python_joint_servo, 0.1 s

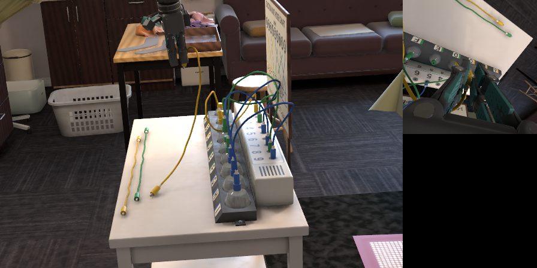R joints 124 29 57 91 -58 -62 57, 837 -61 1099, 15 21 -97, 12 97 23, 12. Torso joints 623. Base. Camera 303 -1841 1515, 30 90 -33, 94 -33 -6
arm.servo_j([2.167, 0.502, 0.988, 1.580, -1.019, -1.076, 0.993])
arm.gripper.move(0.012)
torso.move(0.623)
base.move(0.000, 0.000, 0.000)

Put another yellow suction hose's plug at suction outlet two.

arm.servo_j([2.180, 0.474, 0.968, 1.547, -1.101, -1.084, 0.880])
arm.gripper.move(0.007)
torso.move(0.622)
